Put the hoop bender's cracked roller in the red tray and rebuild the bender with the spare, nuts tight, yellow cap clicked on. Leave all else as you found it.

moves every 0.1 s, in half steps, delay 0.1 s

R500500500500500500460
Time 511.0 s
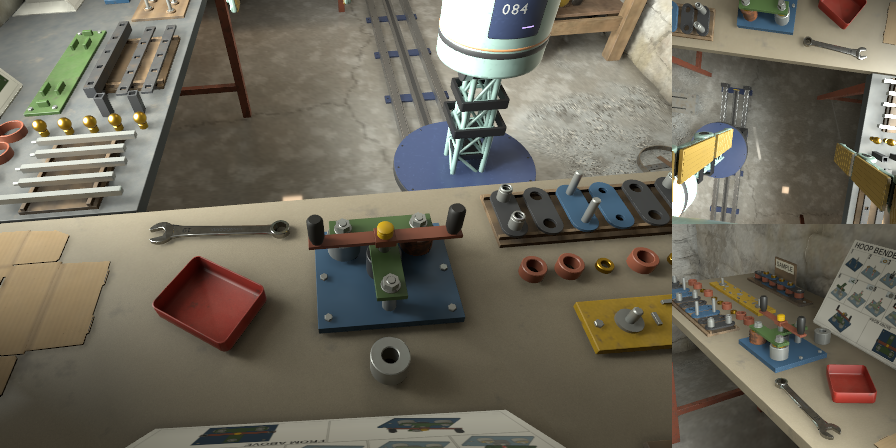C549 R478583446500600500400500494176e532402489

R503500496500500500460
R503500489500502500460
R508502476500504500460
R513504460500508500460
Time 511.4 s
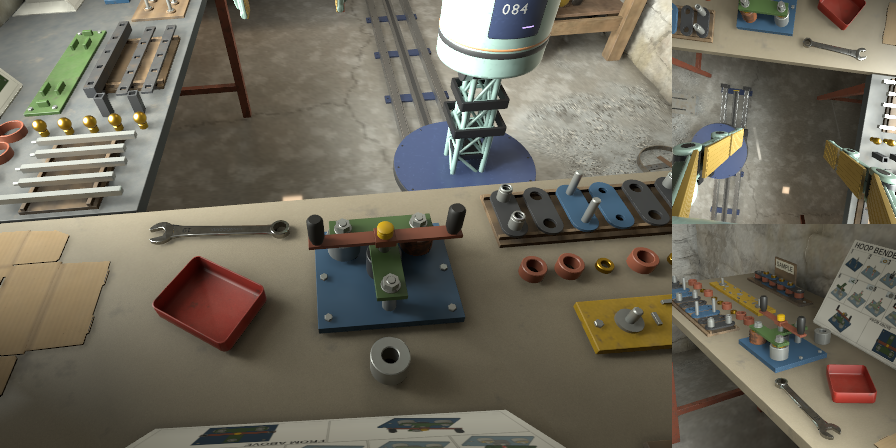C549 R479583444500600500400500495140e532402488

R523504434500518500460
R529504413500528500460
R536506399500540500460
R536508394498548501460
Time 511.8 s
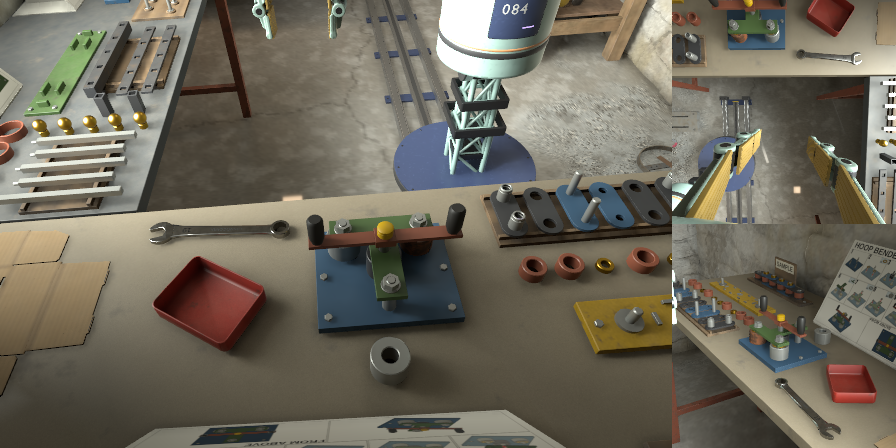C549 R484583429500600501401500511082e534404480

R537508393497554499465
R536506391497554499500
R536506391496556500500
R536508391496556500500
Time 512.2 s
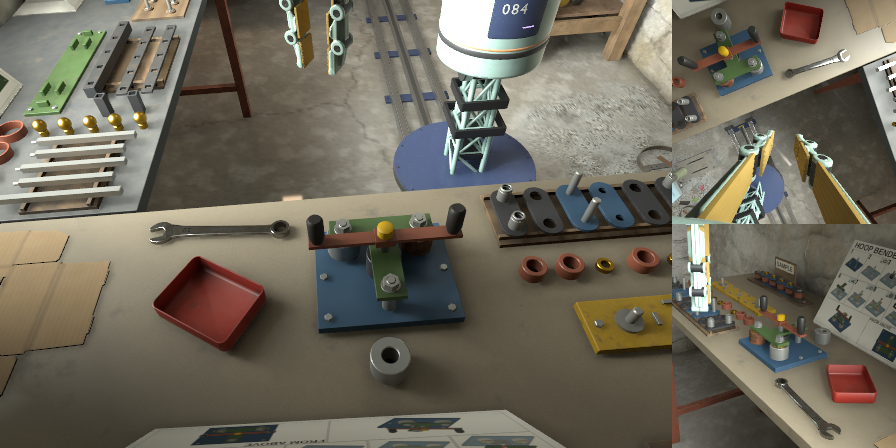C549 R493585403499600502416498554040e540411463

R537508393496556500500
R536508391495556498500
R539506392495556498500
R536506391496556500500
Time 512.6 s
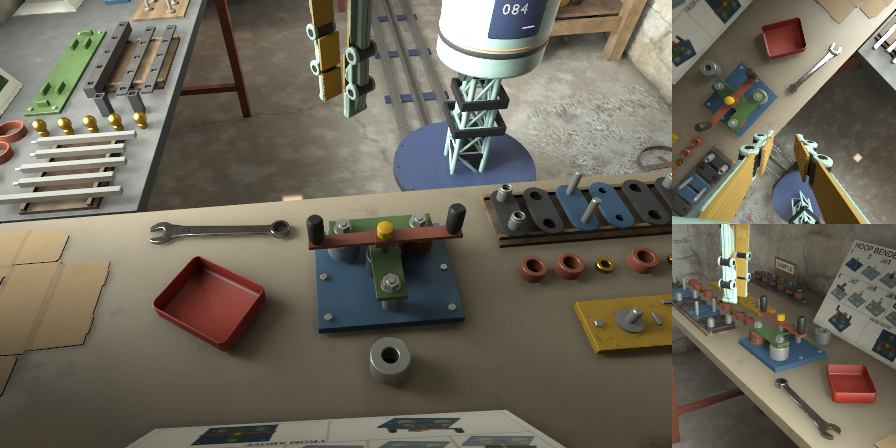C549 R500586383500600502441498581040e543416453

R536510391496554500500
R535510392496552500500
R534516399496546500500
R533526407496536500500
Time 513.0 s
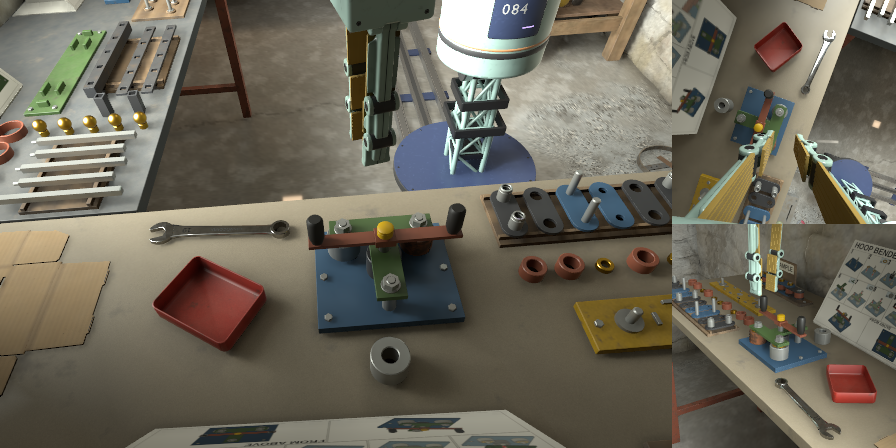C549 R510589358500600502481498598040e549428437

R523536430496524500500
R513542455496514500500
R505538479
R501524493
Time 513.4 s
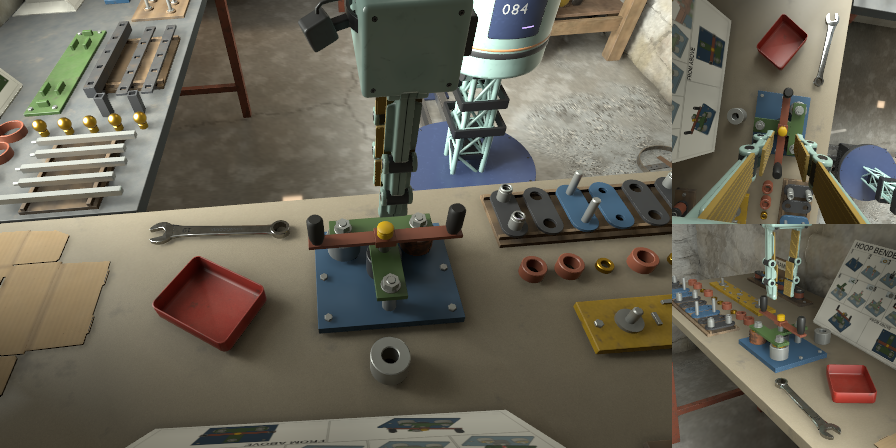C549 R513596347500600502494498600040e550435429

R498512501
hold
R499502503497500499500
R501500502
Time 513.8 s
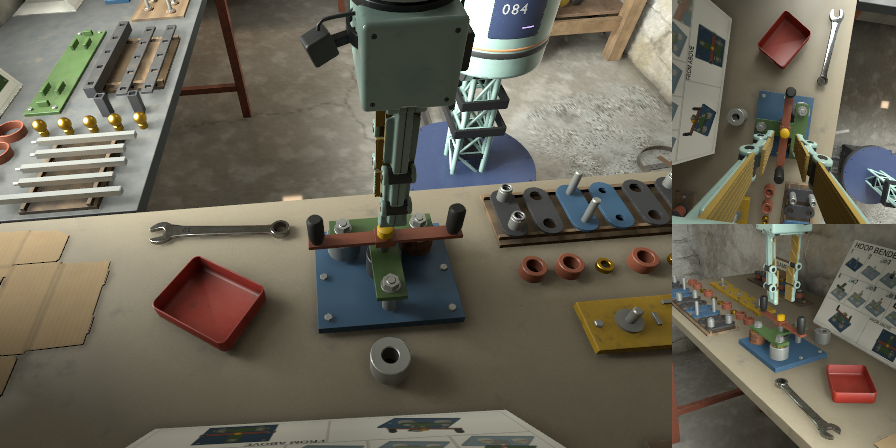C549 R513598347500600500494500600040e550437428

hold
R499510498
R496526500500498500500
R494544501
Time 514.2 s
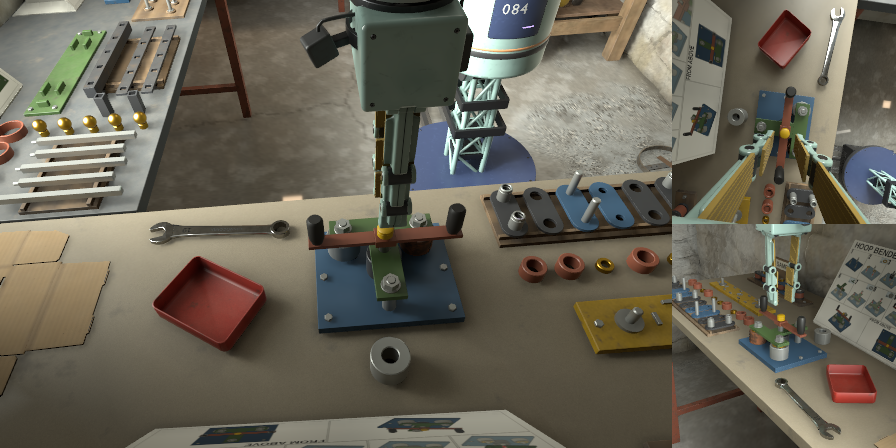C549 R513599347500600500494500600040e550437428

R496552502
R498546501
R500534500
R500518500
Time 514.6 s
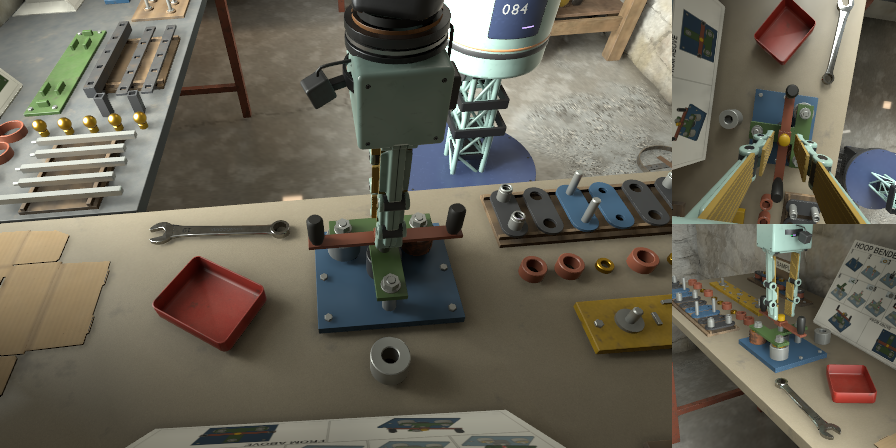C549 R512610347500600501493499600040e547443424

hold
hold
R500500500500500500460
R500500500
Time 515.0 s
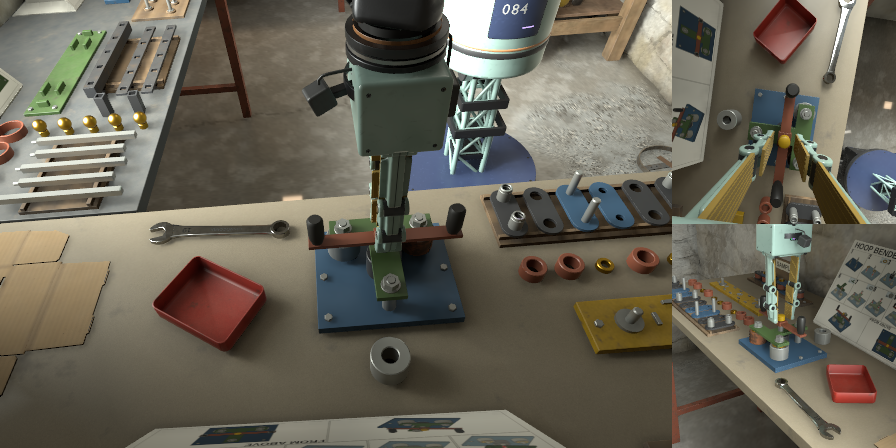C549 R512611347500600500493500600040e547444424

hold
hold
hold
hold
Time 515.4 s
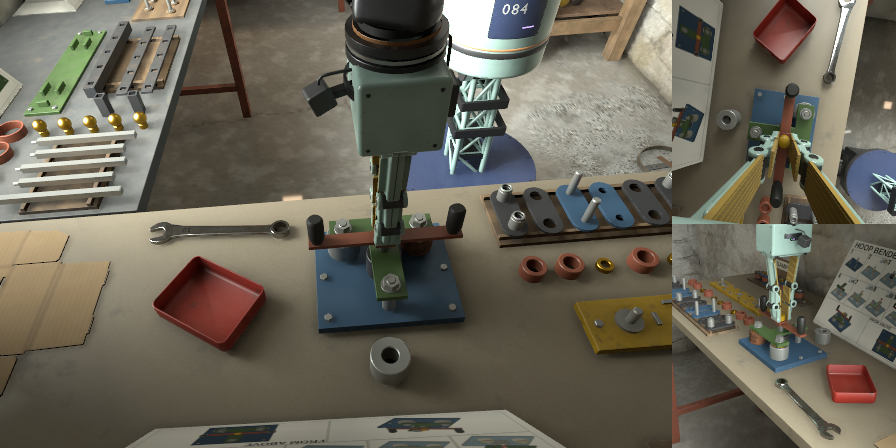C549 R512611347500600500493500600020e547444424

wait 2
R500494500
R500486500
R500478500
R500478500
R499474498
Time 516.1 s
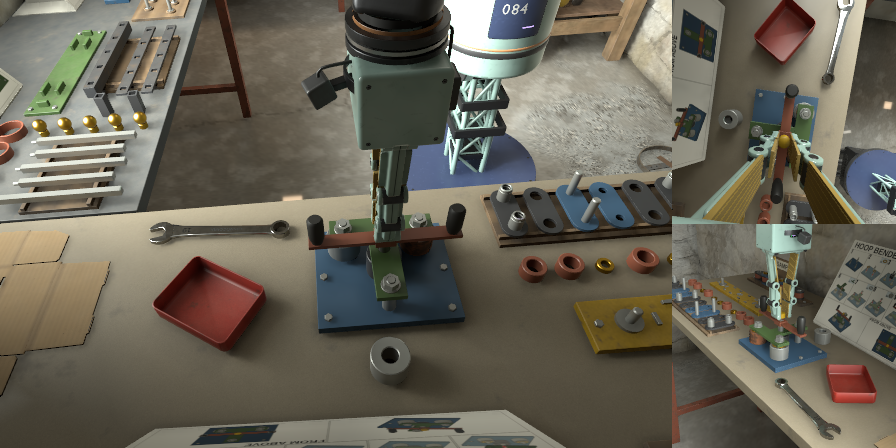C549 R512608347500600500493500600020e548442425

R494464496
R477450485
R454442472
R433446458
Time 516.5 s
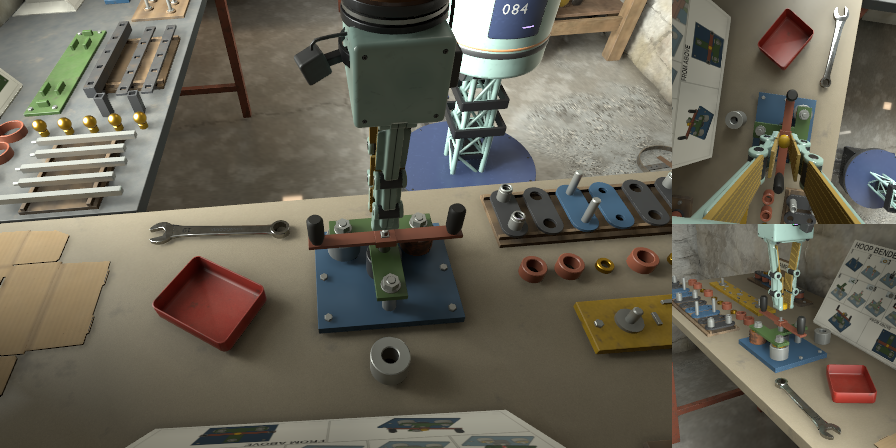C549 R510601346500600500493500600020e548439427

R421462451
R421492451
R430516455
R440548461
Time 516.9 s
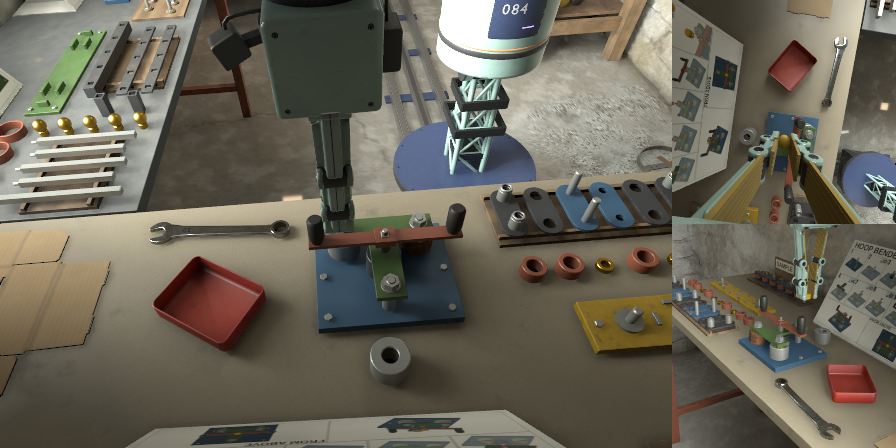C549 R494593335502600502493498600020e538450423

R450572467
R454596472
R458608475
R464614478
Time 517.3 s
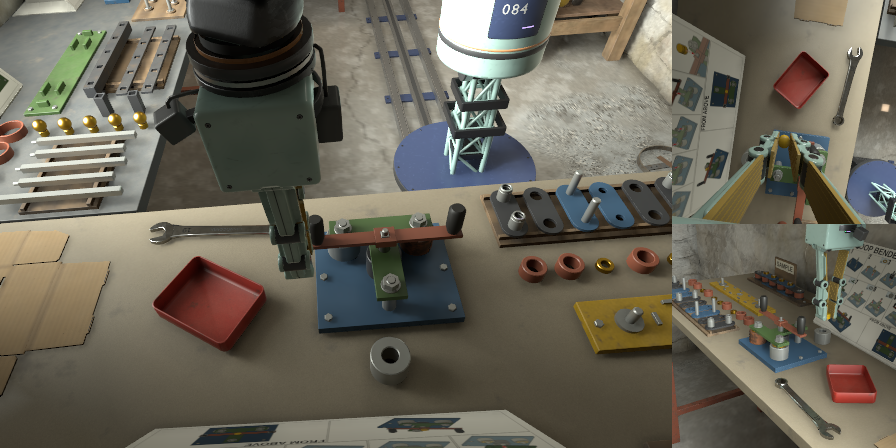C549 R484606329501600502493498600020e532464418

R472614481
R482598487
R493576495
R497546499
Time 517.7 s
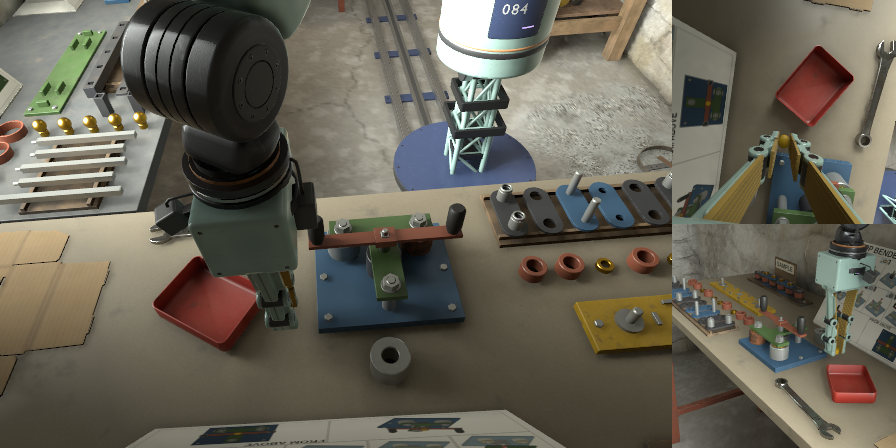C549 R478628325501600502493498600020e527483412

R500526500
hold
hold
R500502500
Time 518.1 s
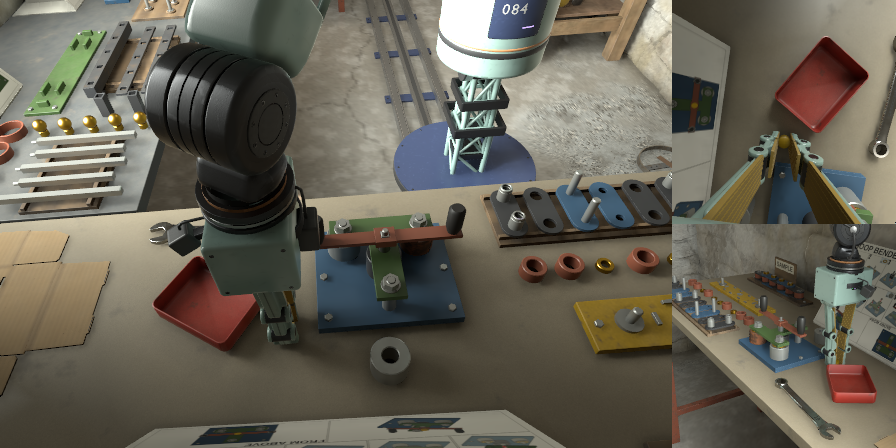C549 R478635325500600500493500600020e526486411

hold
hold
hold
R500502500500500500514
hold
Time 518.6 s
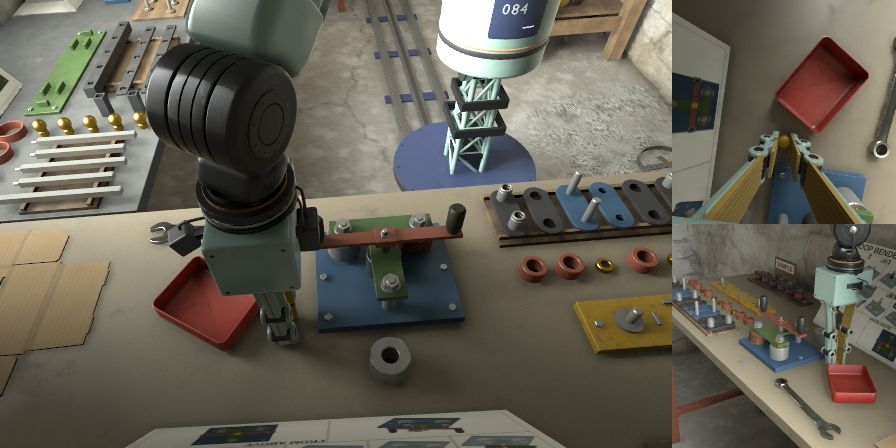C549 R478635325500600500493500600020e526486411

hold
hold
R500498500
R500492500
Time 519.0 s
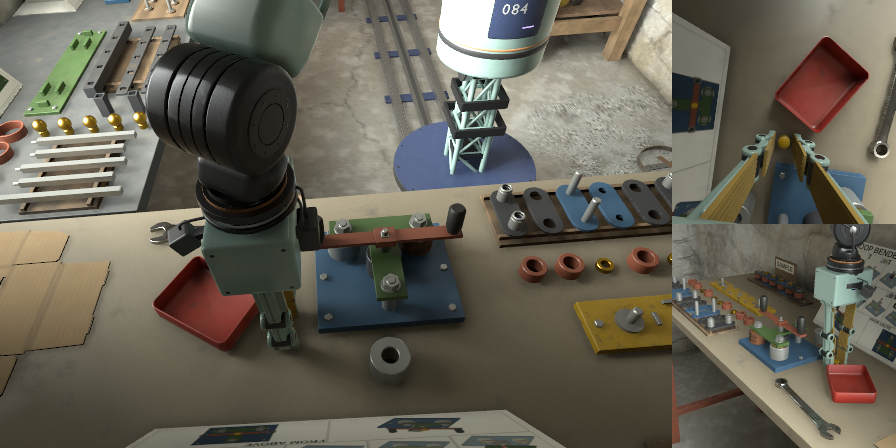C549 R478635325500600500493500600034e526486411

R500478500
R501458502
R506436504500500500506
R512412505
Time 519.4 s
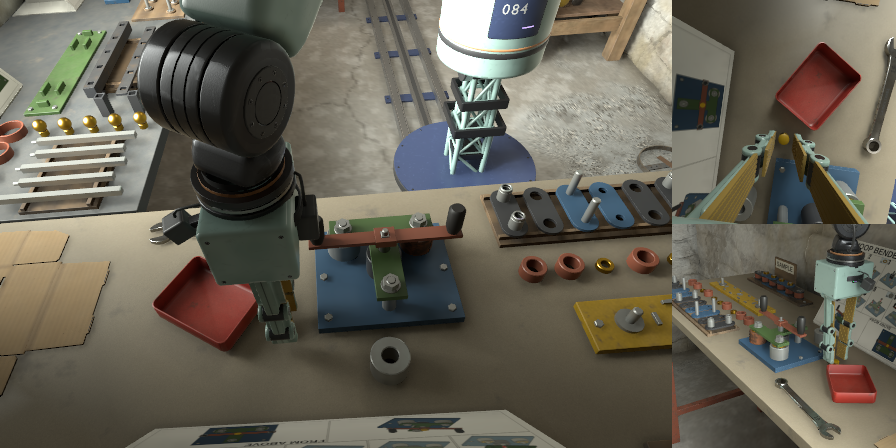C549 R478629325500600500493500600034e527483412

R519396511
R523392515
R530398518
R533410521
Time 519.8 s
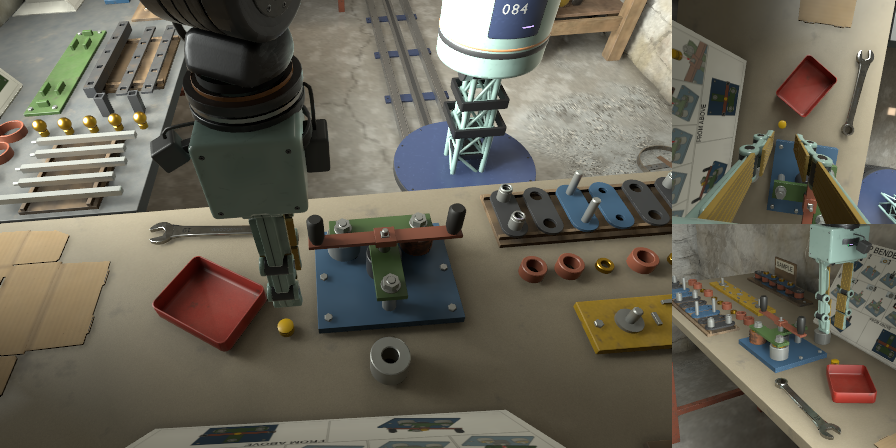C549 R482607327499600499493501600040e531466417

R541430526
R548452532
R559476537
R569496543
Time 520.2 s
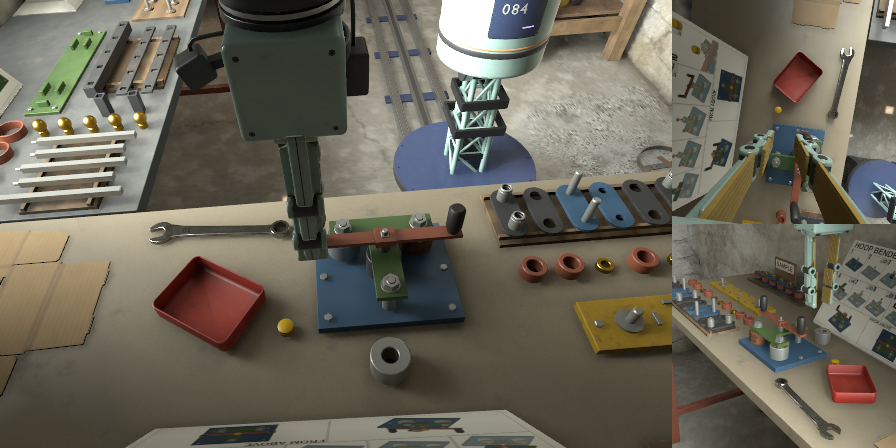C549 R491594334499600499493501600040e538450424

R577516550
R580532551
R569546543
R549558529
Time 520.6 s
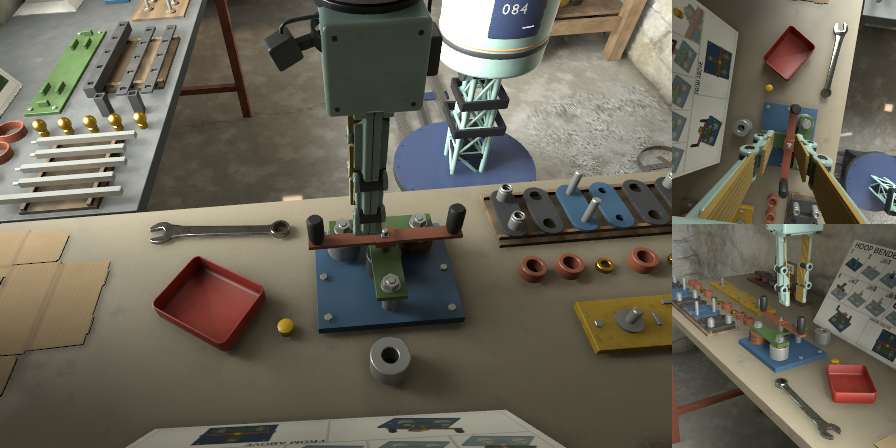C549 R508598344499600499493501600040e546440428

R524562517
R508560507
R501548502
R499530498
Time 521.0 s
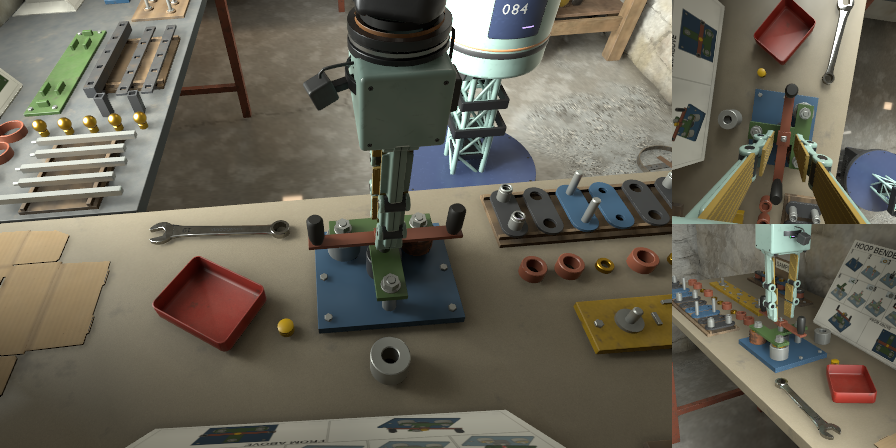C549 R512611347500600500493500600040e547443424

R500512500
R500504500
hold
R500500500500500500460
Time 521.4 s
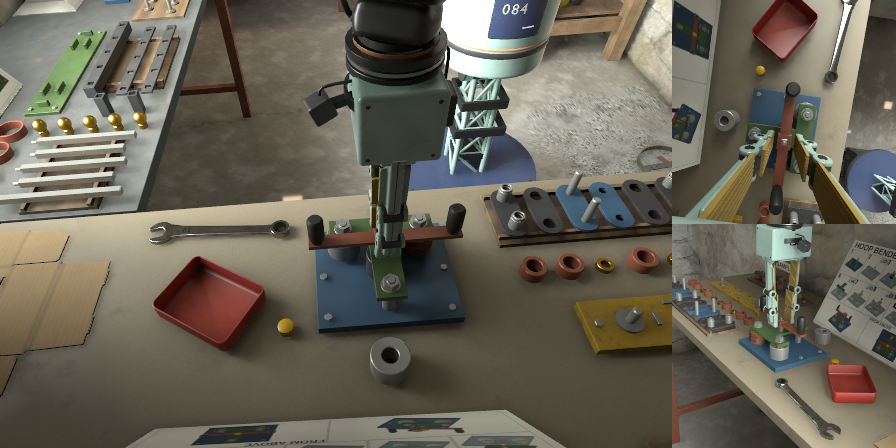C549 R512614347500600500493500600040e546446423

hold
hold
hold
hold
hold
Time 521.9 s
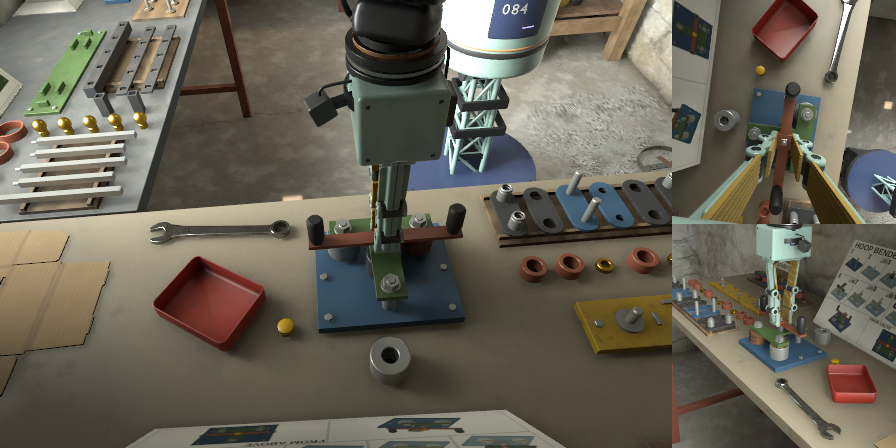C549 R512614347500600500493500600025e546446423

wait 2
R500494500
R500486500
R500466500
R501452502
